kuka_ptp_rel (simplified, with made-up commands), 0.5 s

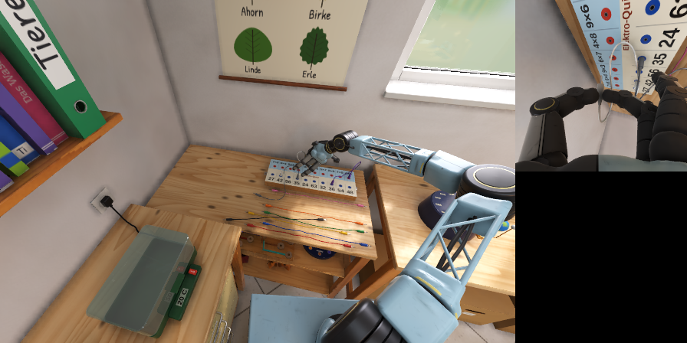R joints 53 78 73 94 106 -34 56, 893 -17 159, 47 42 -78, -86 44 -28, 4, tips 0 -16 159, 30 94 176, 0 12 161, -30 94 177. Torso joints 559. Base. Camera 21 207 932, 70 4 -72, 5 -100 0

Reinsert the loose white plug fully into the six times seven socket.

PTP_REL {A1 0.22, A2 12.72, A3 3.28, A4 -6.70, A5 10.04, A6 0.44, A7 -0.45}
GRIP(0.0)
